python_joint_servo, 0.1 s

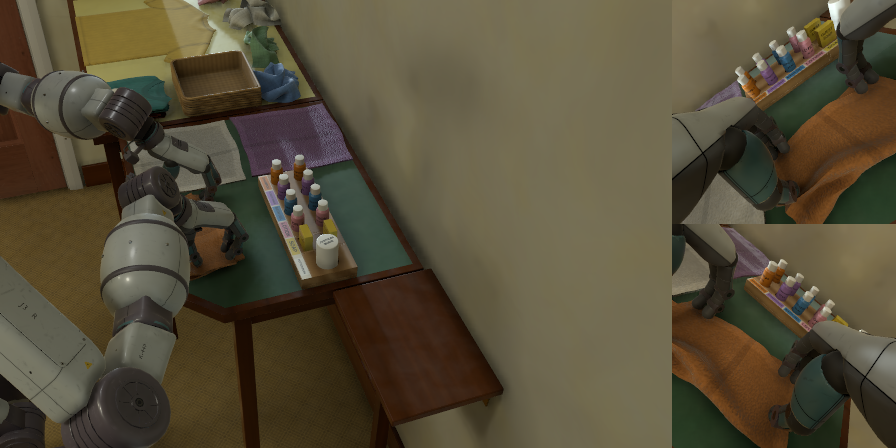R joints 61 40 -73 127 16 -82 66, 532 -20 28, -1 0 -100, 98 21 -1, 44, tips 21 25 153, 30 91 155, 6 90 155. L joints 31 44 -36 131 17 -81 48, 522 165 25, -5 -1 -100, -100 7 5, 43, tips 21 -26 153, 30 -90 154, 6 -90 154. Torso joints 489. Base. Camera 379 -1128 1134, 26 68 -68, 94 -33 3
right.servo_j([1.060, 0.693, -1.272, 2.209, 0.277, -1.432, 1.156])
right.gripper.move(0.044)
right.move_thumb(0.021, 0.025, 0.153)
right.move_index(0.030, 0.091, 0.155)
right.move_middle(0.006, 0.090, 0.155)
left.servo_j([0.535, 0.770, -0.627, 2.282, 0.301, -1.418, 0.841])
left.gripper.move(0.043)
left.move_thumb(0.021, -0.026, 0.153)
left.move_index(0.030, -0.090, 0.154)
left.move_middle(0.006, -0.090, 0.154)
torso.move(0.489)
base.move(0.000, 0.000, 0.000)

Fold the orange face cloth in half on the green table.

right.servo_j([1.065, 0.694, -1.279, 2.207, 0.278, -1.428, 1.161])
right.move_thumb(0.022, 0.025, 0.153)
right.move_index(0.029, 0.090, 0.155)
right.move_middle(0.006, 0.091, 0.154)
left.servo_j([0.533, 0.769, -0.629, 2.278, 0.299, -1.414, 0.841])
left.gripper.move(0.045)
left.move_index(0.030, -0.091, 0.155)
left.move_middle(0.006, -0.091, 0.155)
